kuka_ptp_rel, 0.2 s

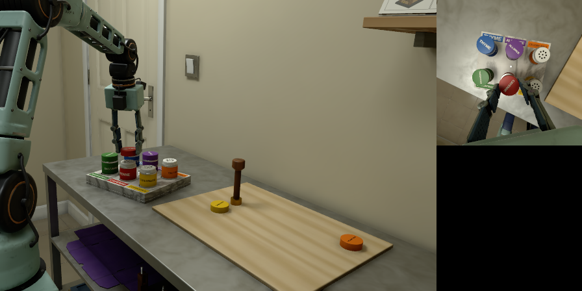R joints -43 17 -7 93 3 62 -7, 442 316 138, 11 9 -99, 67 -74 1, 48. Torso joints 235. Base. Camera -78 -723 450, 62 74 -25, 77 -63 5

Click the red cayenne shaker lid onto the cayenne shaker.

PTP_REL {A1 -0.21, A2 0.46, A3 0.39, A4 0.66, A5 0.27, A6 -1.19, A7 0.00}
GRIP(33.7)
